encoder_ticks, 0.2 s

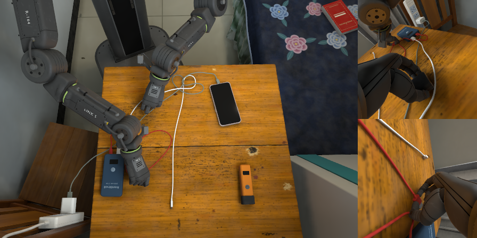R joints 51 23 -67 62 12 -53 30, 670 -204 654, 15 -43 -89, 96 26 4, 5, tips 14 27 89, 15 51 91, 5 37 55, -8 34 49, -18 34 44. L joints 28 15 -56 99 30 -64 23, 440 -72 673, -13 -16 -98, -77 63 0, 31, tips 13 -14 105, 20 -58 105, 5 -57 106, -9 -36 47, -18 -35 43. Torso joints 604. Base. Camera 826 -118 1551, -31 13 -94, 40 91 0
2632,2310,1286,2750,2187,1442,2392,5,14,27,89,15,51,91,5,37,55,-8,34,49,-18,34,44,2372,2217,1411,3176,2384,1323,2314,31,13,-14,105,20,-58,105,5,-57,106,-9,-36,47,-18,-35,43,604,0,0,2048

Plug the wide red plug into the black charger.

2635,2315,1288,2764,2192,1429,2388,0,15,31,88,16,45,88,5,37,54,-8,34,48,-18,34,44,2372,2217,1411,3177,2384,1322,2315,16,14,-37,99,19,-48,103,4,-46,101,-9,-36,47,-17,-34,43,603,0,0,2048
